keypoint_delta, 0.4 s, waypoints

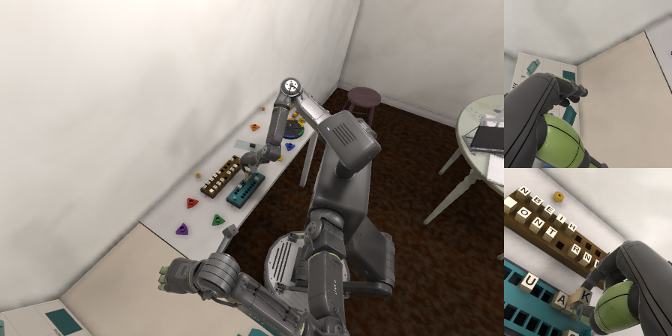R -22 998 806, -4 100 2, -82 -4 57, 5, tips 15 32 124, 16 61 125, 6 45 63, -10 42 56, -22 41 51. L -156 707 214, 0 100 0, 94 0 -33, 96, tips 15 12 123, 21 -106 124, 4 -106 125, -13 -107 122, -28 -104 102. Base. Camera 1087, 0 77 64, 100 0 0

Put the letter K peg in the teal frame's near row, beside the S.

R534506483497501502506501496t502517495i502485494m500500500r500500500l500500500 L500500500500500500500500500 B500500500
